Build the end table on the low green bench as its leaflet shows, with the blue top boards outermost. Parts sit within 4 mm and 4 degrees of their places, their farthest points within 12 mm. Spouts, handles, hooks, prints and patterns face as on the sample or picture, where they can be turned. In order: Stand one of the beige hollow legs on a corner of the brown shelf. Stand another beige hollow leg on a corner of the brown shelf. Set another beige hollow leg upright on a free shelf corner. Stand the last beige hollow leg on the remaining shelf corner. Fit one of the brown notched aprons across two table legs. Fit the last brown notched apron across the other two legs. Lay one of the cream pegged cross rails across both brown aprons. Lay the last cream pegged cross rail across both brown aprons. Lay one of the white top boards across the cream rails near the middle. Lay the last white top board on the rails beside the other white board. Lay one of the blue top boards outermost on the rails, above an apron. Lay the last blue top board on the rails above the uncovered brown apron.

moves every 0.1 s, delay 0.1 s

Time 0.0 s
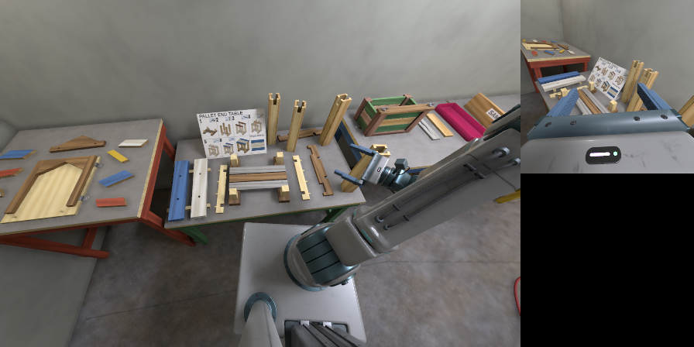C557 R569628348422513561557475578110e590539292

hold
R499496499
R498490497
R497481493
R495472489
R493463485
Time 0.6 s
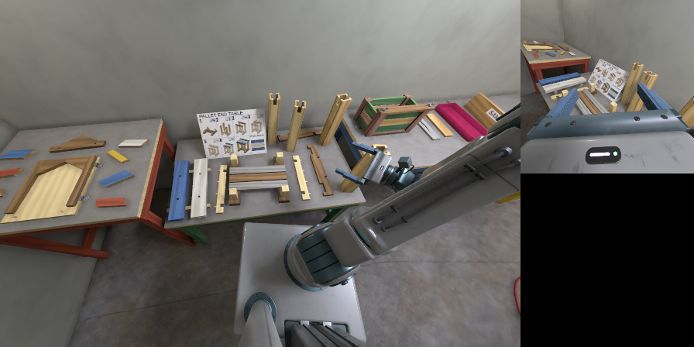C557 R568623346422513561557475578110e587536291

R492457483
R492457483
R493461485
R494469489
R496478492
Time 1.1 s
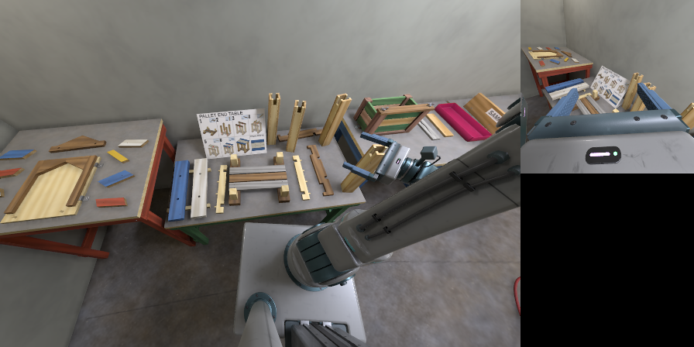C557 R565602338422513561557475578110e568523281

R498487495
hold
R500499500
hold
hold
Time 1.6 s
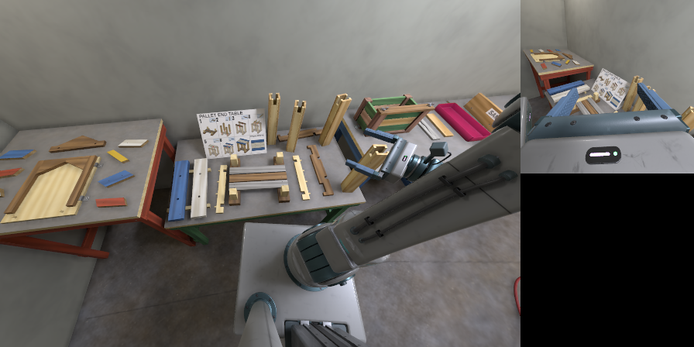C557 R564598337422513561557475578110e562520278

B500500498
B500500492
B500500484
B500500474
B500500466
R501500500 B500500458
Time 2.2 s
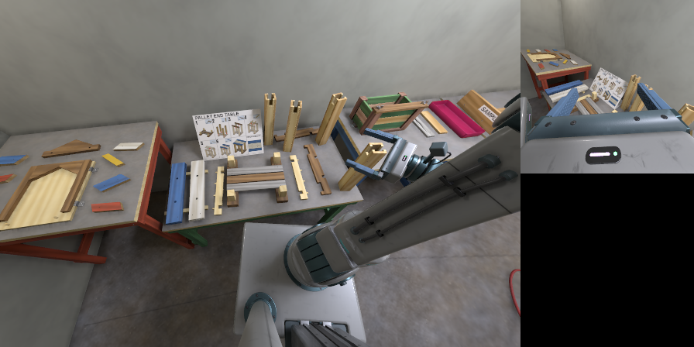C557 R564598337422513561557475578110e563520277

B500500451
B500500444
B500500438
B500500433
B500500428
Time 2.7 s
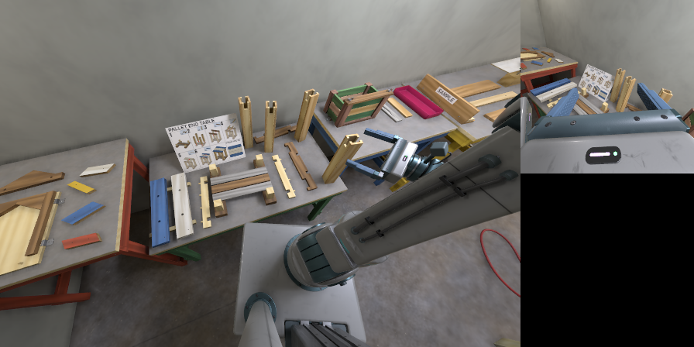C557 R564598337422513561557475578110e562521278

B500500423
B500500418
R501500499 B500500414
B500500412
B500500411
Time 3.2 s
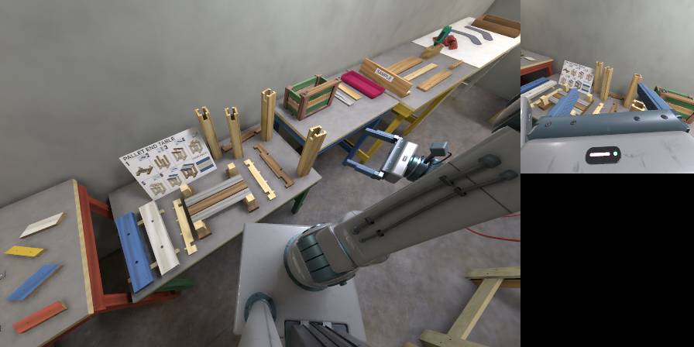C557 R564598337422513561557475578110e562521278

B500500411
B500500410
B500500411
B500500412
B500500416
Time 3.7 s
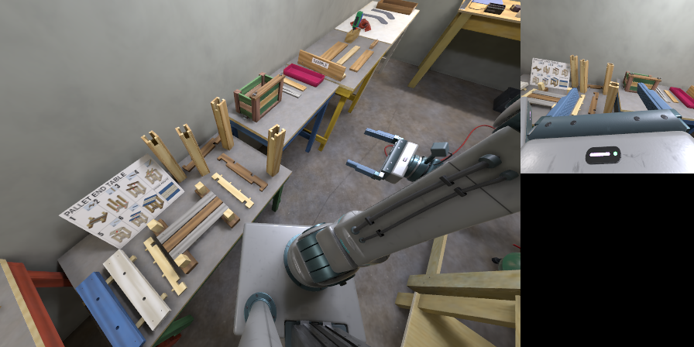C557 R564598337422513561557475578110e563521278

B500500419
B500500423
B500500427
B500500433
B500500440
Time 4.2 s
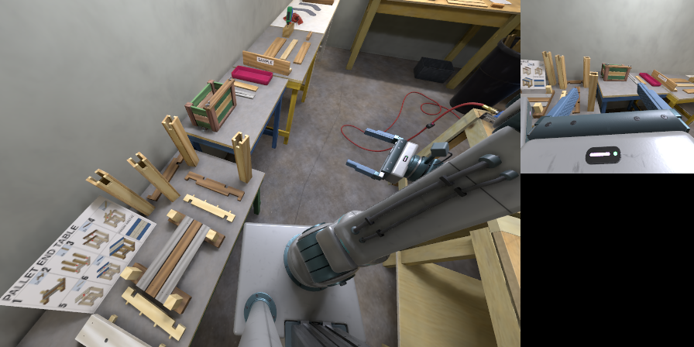C557 R564598337422513561557475578110e562521278

R499500500 B500500447
B500500453
B500500461
B500500468
R499499501 B500500477
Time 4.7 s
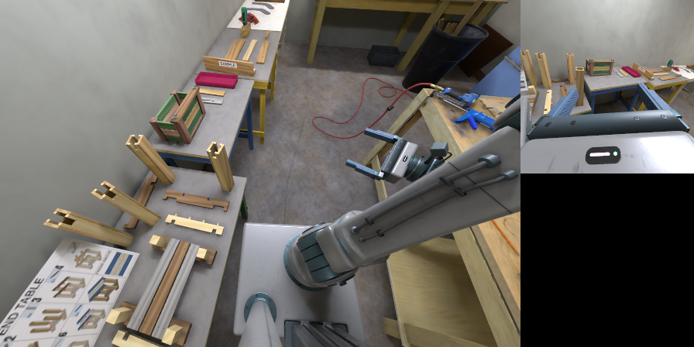C557 R564598337422513561557475578110e563521278

B500500485
hold
B501500503
B503500511
B506500521
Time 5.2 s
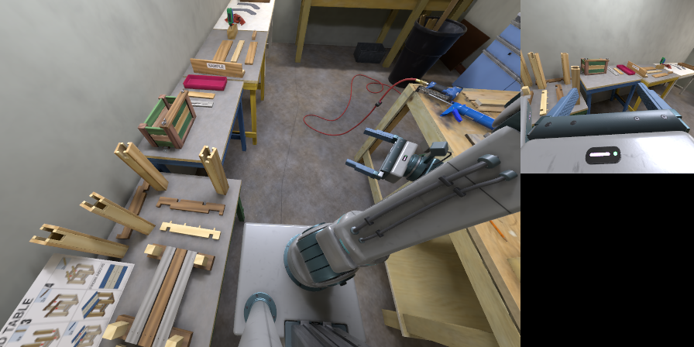C557 R564598337422513561557475578110e562520278

B509500530
R499501501 B512500539
B514501547
B516501554
B518501560
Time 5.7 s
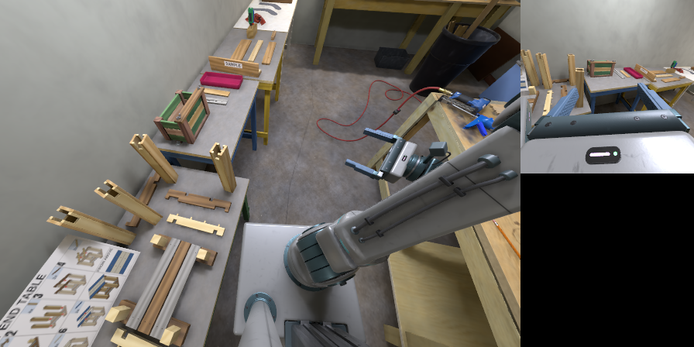C557 R564598337422513561557475578110e562520278

B520501565
B521502572
B523502577
R499499500 B524502581
B525502582
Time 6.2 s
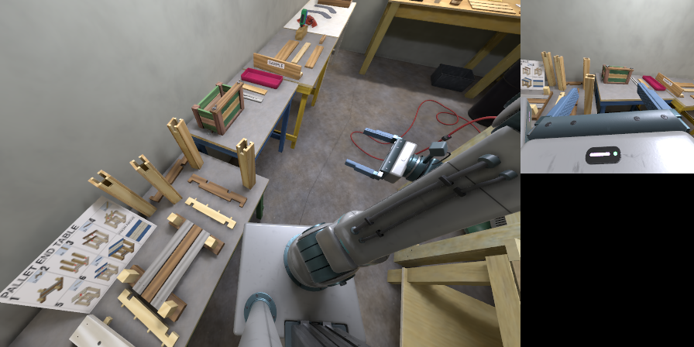C557 R564598337422513561557475578110e562520278

R499500500500499500500 B526502586
B527502588
B527503588
B526503588
B526503585
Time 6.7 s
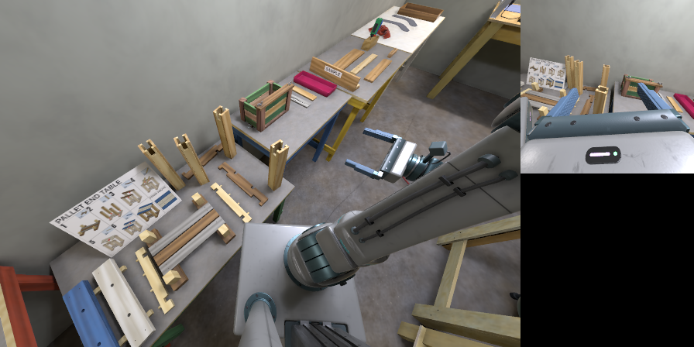C557 R563598337421513560556476579110e562520278

B525502582
B524502579
B523502576
B522502573
B520502567
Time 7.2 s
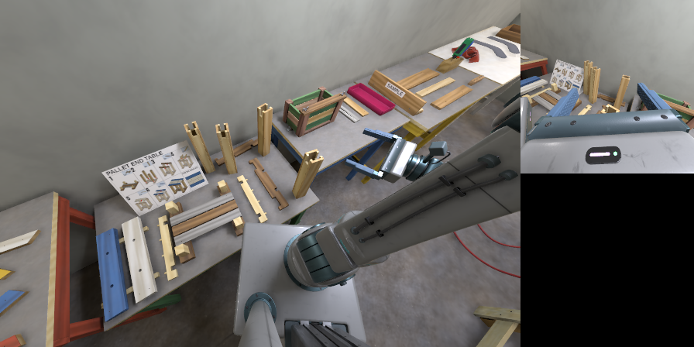C557 R563598337421513560556475579110e562520280

B518502560
B516502553
B514501545
R501500500 B512501538
B509501530
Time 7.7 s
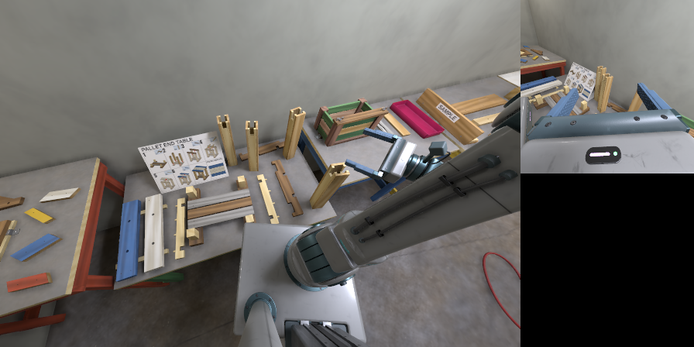C557 R563598337421513560556475579110e562520278

R501500499500501500500 B506501523
B504501514
hold
hold
hold
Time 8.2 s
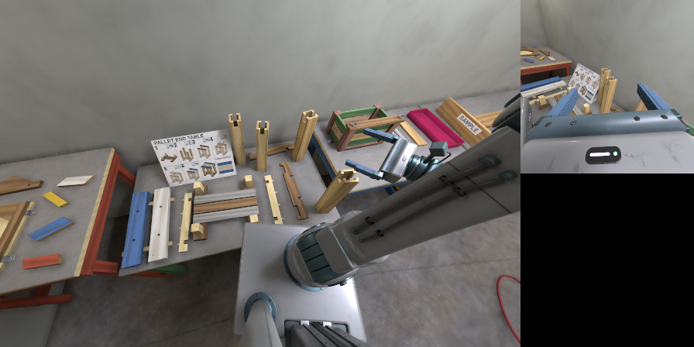C557 R564598337422513561557475578110e562520278

hold
hold
B500500500
R500503500
R500509500e500509500
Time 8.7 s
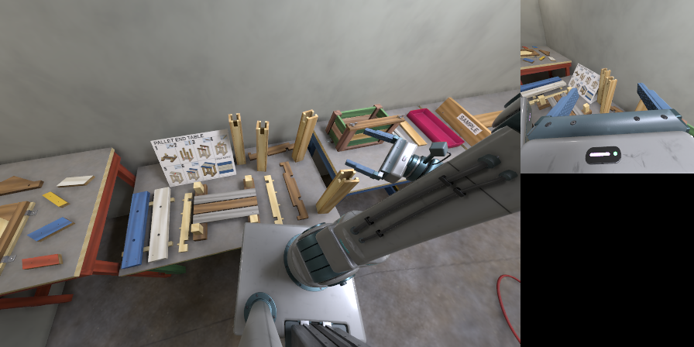C557 R564598337422513561557475578110e562520278

R500517500e499518500
R500523500e500524500
R500528500e504524502
R500526500e504523501
R500522500e501521500
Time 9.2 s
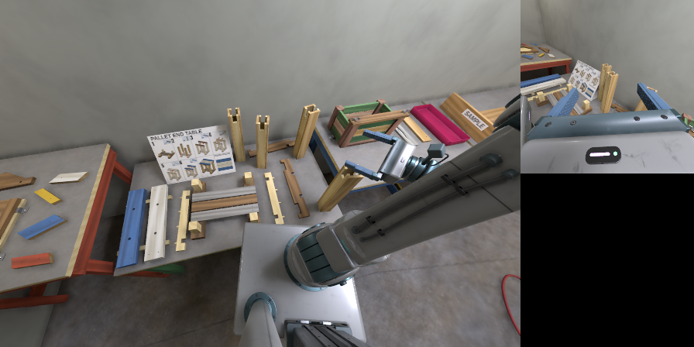C557 R564600337422513561557475578110e563520278

R500519500e499520499
R500521500e499521500
R500522500e499522500
R500522500e499522500
R500518500e496521498
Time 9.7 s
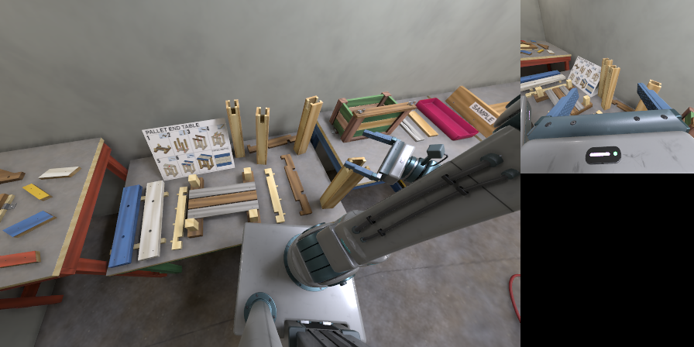C557 R564600337422513561557475578110e564520278

R500511500e494516497
hold
hold
hold
hold
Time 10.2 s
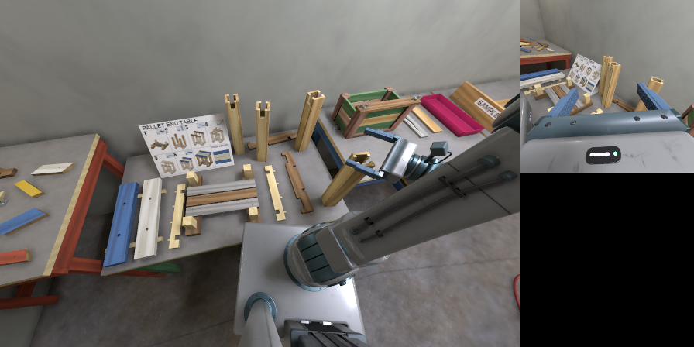C557 R564598337422513561557475578110e562520278

hold
R495500505501498498500
R489500510501496495500
R482500517502494491500
R478501521504492487500
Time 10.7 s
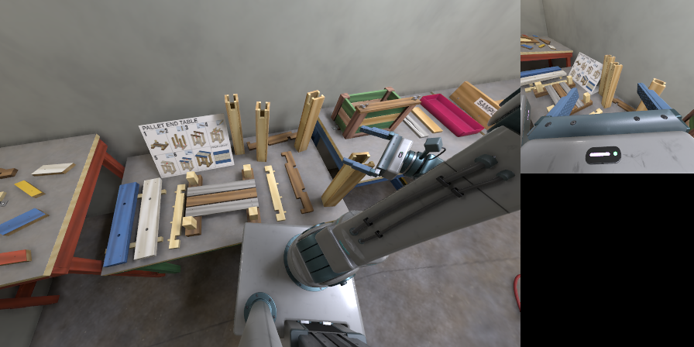C557 R560598340420517557551471581110e559520279

R475502524505490485500
R474504524505489485500
R474504524504489484500
R475504523504490484500
R475504523505490484500
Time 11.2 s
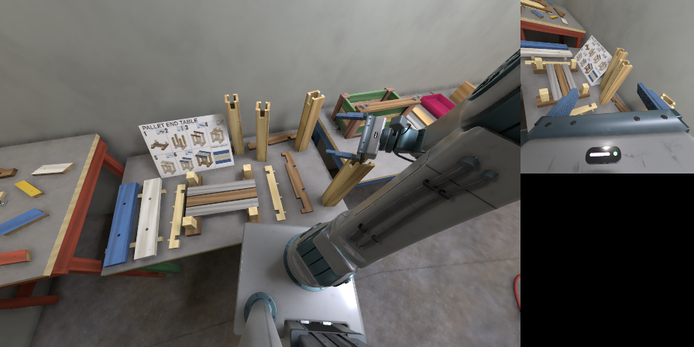C557 R548599351417534545527455585110e553518280

R476504522506489484500
R476505522505489484500
R477505522505490484492
R477504521505490484500
R477504521506490484495
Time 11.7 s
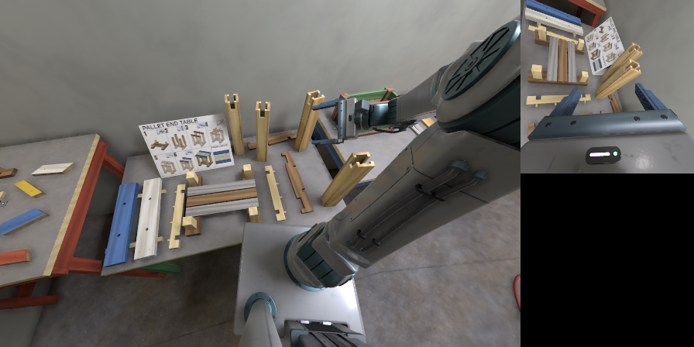C557 R536602363422553533496444583102e548518282

R477504521506490484500
R478504521506490484495
R478503521505490484500
R479503521505490484495
R479503521506489484500
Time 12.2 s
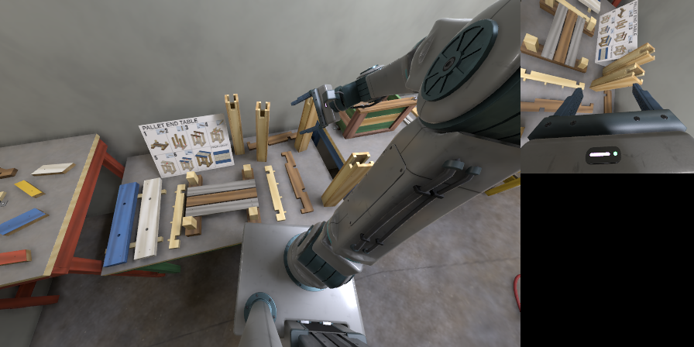C557 R524604375436573525462442572087e544518286

R479503520506489484500
R479503520506490484500
R479503520506490484500
R480503520507490485500
R481502519507490485500
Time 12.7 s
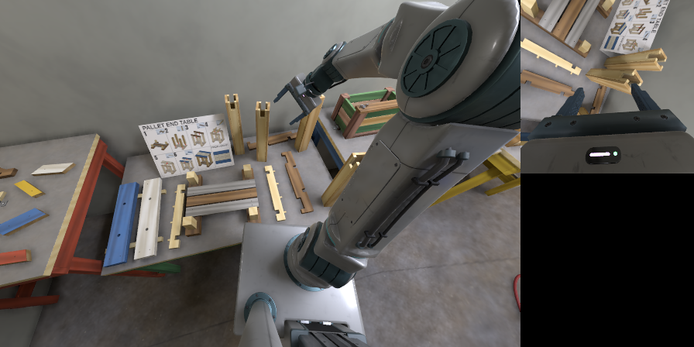C557 R513606385454586523434450556087e542519292

R481501519507490484500
R480501519506490484500
R481502519506490484500
R482502518507490484500
R483501517507490484500
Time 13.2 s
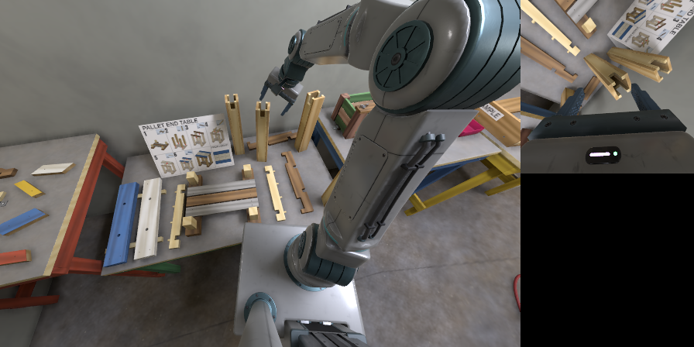C557 R505606394473593525415464539087e538521298

R484501517507490484500
R486501516507490484500
R488501514507490485500
R490502511506490485500
R493502510505491486500
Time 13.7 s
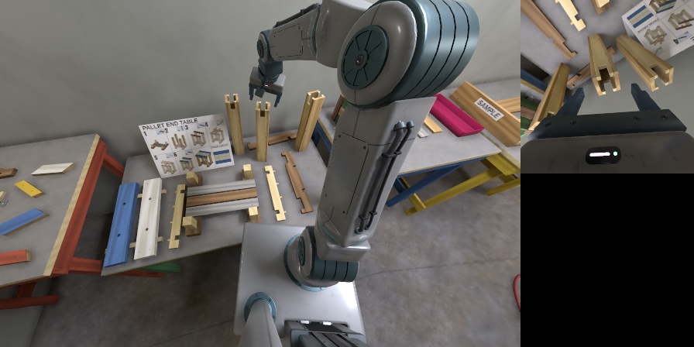C557 R497607402493594534403486518087e532523304

R496502506504493489500
R499501503503495493500
R501500500502498496500
hold
R500500500
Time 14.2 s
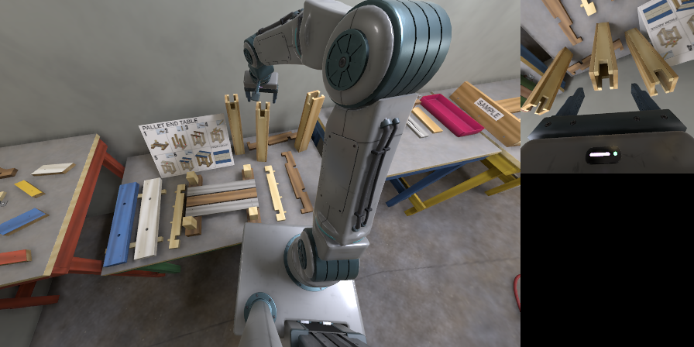C557 R496608404504592539400500509087e528524306

hold
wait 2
R501506501
R502513503
R503522505
R503528506
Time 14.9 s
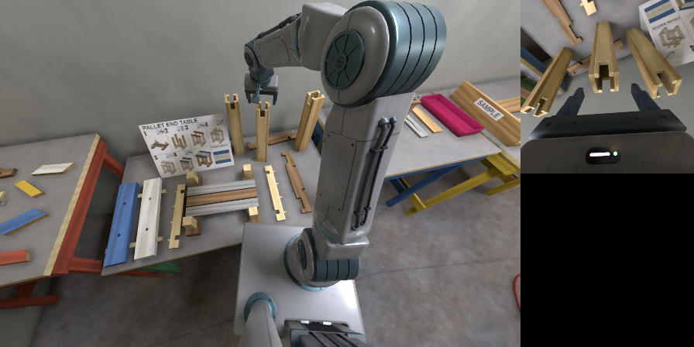C557 R496611405504592539400500509087e528525307

R503530506
R502526506
R501520504
R501514502
R500508501
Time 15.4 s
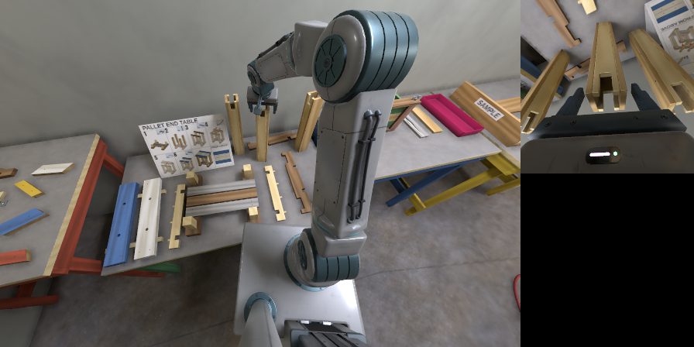C557 R497624408504592539400500509087e526528315

hold
hold
R500499500500499499460
R500499500500499499460
R500500500500500500460
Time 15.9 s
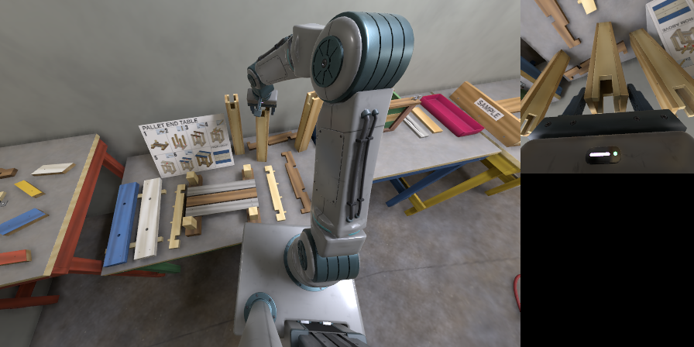C557 R497625408504592539400501508059e526529315

R501500500500500500490
R500499500500500500490
R500494500500500500490e505499499
R500487500
R501477500
R500471500
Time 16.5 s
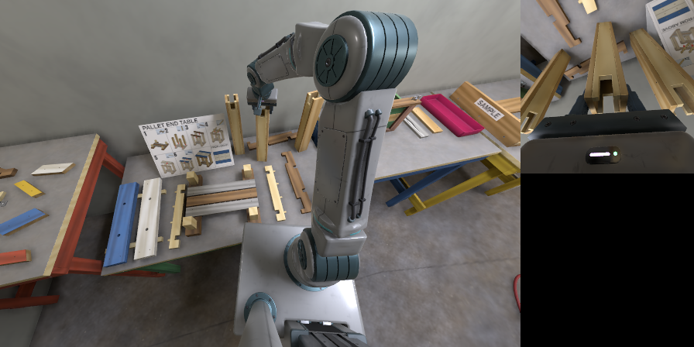C557 R497622408504592538400501508057e528528314

R500474500
R500481499
R500490500
R500495500
hold
